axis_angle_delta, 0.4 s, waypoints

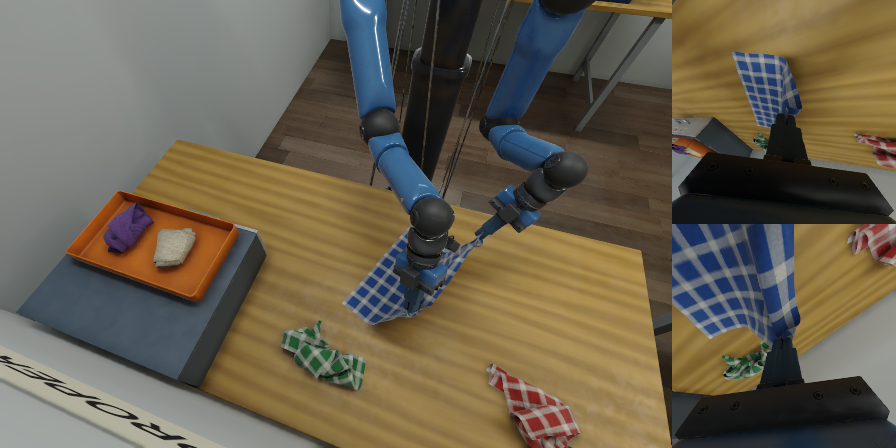R 634 105 170, 44 8 -89, 37 89 26, 2. L 397 226 170, 30 -41 -86, 51 83 -21, 2. Base. Camera 909 60 885, -49 -22 -84, -35 94 -4

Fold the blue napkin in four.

right position: 0.4 0.9 -1.2; rotation: -0.41 0.82 0.40 0.5; gripper: 0.3
left position: 0.4 0.7 -1.3; rotation: 0.88 0.47 0.02 2.7; gripper: 0.3
base: 0.0 0.0 0.0
